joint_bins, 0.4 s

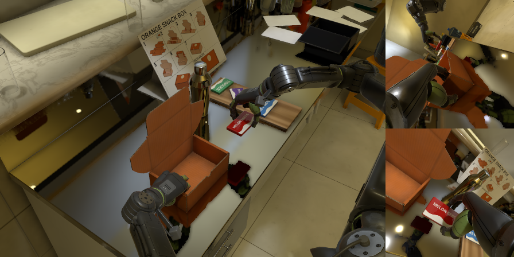R joints 64 52 -61 117 47 -86 60, 500 -209 131, 0 0 -100, 100 -4 0, 53, tips 15 12 124, 23 80 125, 6 80 125, -10 43 56, -22 42 51. L joints 59 43 -67 79 122 -54 -93, 538 120 56, 29 -36 -89, 17 93 -32, 33, tips 15 -23 125, 24 -71 126, 6 -71 125, -10 -40 67, -21 -39 60. Torso joints 387. Base. Camera 115 620 911, 43 -60 -67, -82 -58 -1

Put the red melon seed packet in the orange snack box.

144 66 111 96 110 106 149 101 128 128 128 128 128 128 128 128 128 128 128 128 128 128 128 128 128 128 128 128 128 128 88 128 128 128 128 128 128 128 128 128 128 128 128 128 128 128 128 128 128 128
